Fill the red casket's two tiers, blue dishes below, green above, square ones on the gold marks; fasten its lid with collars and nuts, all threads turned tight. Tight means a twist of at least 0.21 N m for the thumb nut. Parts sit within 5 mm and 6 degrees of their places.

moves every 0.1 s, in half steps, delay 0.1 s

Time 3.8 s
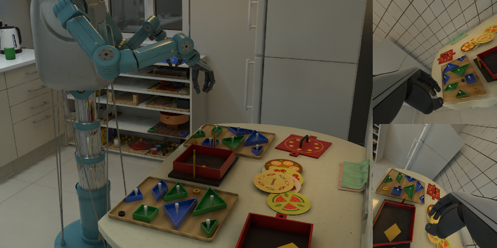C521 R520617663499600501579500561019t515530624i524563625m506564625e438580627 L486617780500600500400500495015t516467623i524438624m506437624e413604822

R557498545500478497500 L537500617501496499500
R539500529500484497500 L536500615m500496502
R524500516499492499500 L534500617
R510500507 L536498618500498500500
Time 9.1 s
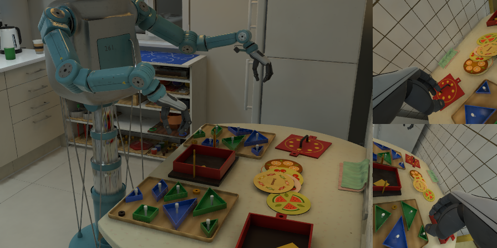C521 R489633584500600500598500518021t515528624i523564625m506565625e402593607 L591634751500600500413500550020t515471624i524436625m506435625e503595787

R500540500e500544497 L500540500e501540501
R499542499e500544497 L500542500e501542501
R500540500e500544497 L500540500e501542501
R500538500e500544497 L500538500e503540503
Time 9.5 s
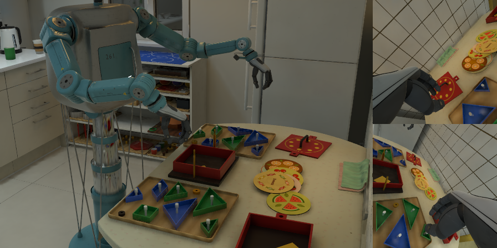C521 R489641584500600500598500518021t515528624i523564625m506565625e402600607 L591641751500600500413500550020t515471624i524436625m506435625e503602787

R500538500e500544497 L500538500e503540503
R500540500e502544496 L500538500e503542500
R500544500e500546497 L500542500e503544500
R499542499e500546497 L501542499e501542501
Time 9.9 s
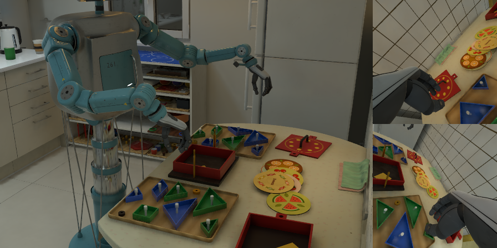C521 R489650584500600500598500518021t515528624i523564625m506565625e402612606 L591651751500600500413500550020t515471624i524436625m506435625e504613787

R499542499e500544497 L500542500e503542503
R500536500e500542494 L500536500e503540503
R500536500e500544494 L500536500e503540503
R500538500e502544496 L500538500e503542503
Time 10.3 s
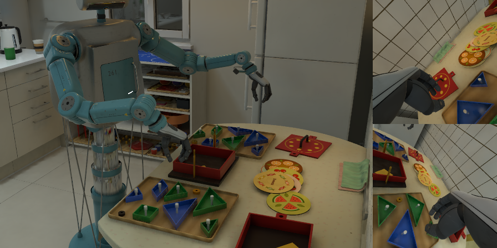C521 R489658584500600500598500518021t515528624i523564625m506565625e402621605 L591659751500600500413500550020t515471624i524436625m506435625e504621788

R500542500501500501500e502544496 L500540500501500501500e503542503
R501542501e500546494 L500544500e503544503
R501544501e500550494 L500546500e503546503
R500544500e499550496 L500544500e501546504
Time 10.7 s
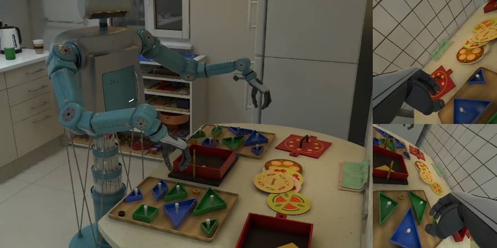C521 R489668584499600500598501518021t515528624i523564625m506565625e402631604 L591668751500600501413499550020t515471624i524436625m506435625e504631789

R500542500e499548496 L500542500e501544504
R500542500e497548494 L500542500e501544504
R500542500e499548493 L500542500e501546504
R500544500e499550493 L500544500e501546504
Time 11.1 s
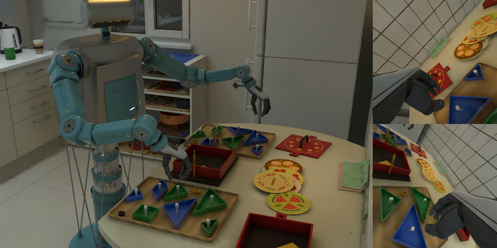C521 R489675584499600500598501518021t515528624i523564625m506565625e402639603 L591676751500600501413499550020t515471624i524436625m506435625e505638789

R500542500e499550493 L500542500e503544506
R500542500e499550493 L500542500e503544506
R501542499e499550493 L500542500e501546504
R500542500e499550493 L500542500e501546504
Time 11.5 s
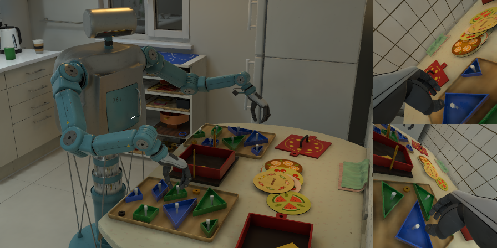C521 R489686584499600500598501518021t515528624i523564625m506565625e402652601 L591686751500600501413499550020t515471624i524436625m506435625e505650790

R500542500e499550493 L500542500e501544507
R499538499e497548491 L500536500e503542509
R500530500e497546489 L500530500e503540509
R500520500e497534491 L500520500499500499500e503528506
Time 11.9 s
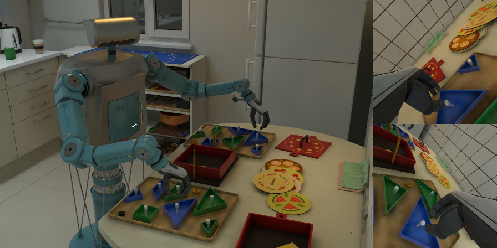C521 R489693584499600500598501518021t515528624i523564625m506565625e401662599 L591693751500600501413499550020t515471624i524436625m506435625e506659792

R500512500499500499500e499520496 L500512500e501516504
R500502500
hold
hold
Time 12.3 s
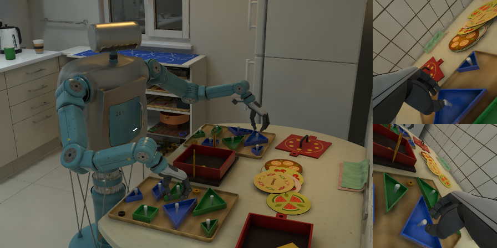C521 R489694584500600500598500518021t515528624i523564625m506565625e401664599 L591695751501600500413500549020t515471624i524436625m506435625e506661793

hold
hold
hold
L498514504
L496526507
